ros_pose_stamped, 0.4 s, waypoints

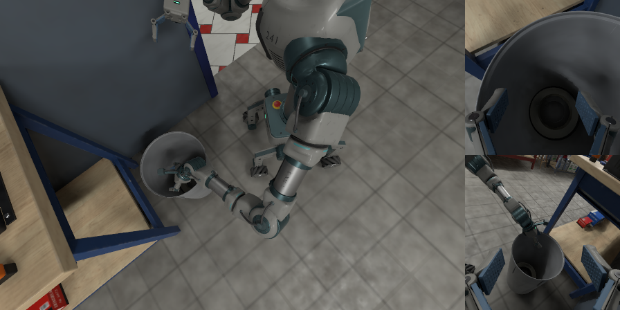R 466 -76 392, 24 91 -35, 91 -9 40, 96. L 635 251 7, 70 -4 -71, -5 -100 1, 86. Base. Camera 294 450 842, 7 -31 -95, -99 11 -10
right_pose: {position: {x: 0.4656, y: -0.0758, z: 0.3915}, orientation: {x: -0.527, y: -0.629, z: -0.518, w: 0.240}}
right_gripper: {position: 0.0960}
left_pose: {position: {x: 0.6353, y: 0.2513, z: 0.0070}, orientation: {x: 0.924, y: -0.024, z: 0.381, w: 0.013}}
left_gripper: {position: 0.0865}
base: {forward: 0.0000, left: 0.0000, turn_left: 0.000}

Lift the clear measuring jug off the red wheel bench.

right_pose: {position: {x: 0.4655, y: -0.0760, z: 0.3917}, orientation: {x: -0.528, y: -0.628, z: -0.519, w: 0.239}}
left_pose: {position: {x: 0.6348, y: 0.2508, z: 0.0253}, orientation: {x: 0.924, y: -0.024, z: 0.382, w: 0.014}}
base: {forward: 0.0002, left: -0.0001, turn_left: 0.000}
